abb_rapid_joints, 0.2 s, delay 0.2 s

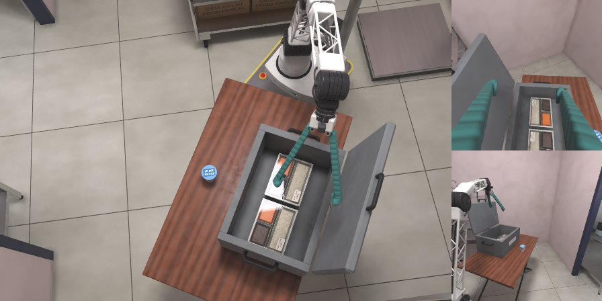R joints -37 14 62 -9 64 24, 860 539 1318, 58 28 -76, 28 -95 -13, 190. Torso joints 171. Camera 1314 634 2920, -24 -25 -94, -61 79 -5
MoveAbsJ [-37.2,14.0,62.4,-8.6,64.3,24.3], vmax, fine, tool0;
g_MoveTo 190.0;
Set_torso [170.5];

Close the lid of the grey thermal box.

MoveAbsJ [-40.0,15.1,50.6,-6.9,73.4,26.6], vmax, fine, tool0;
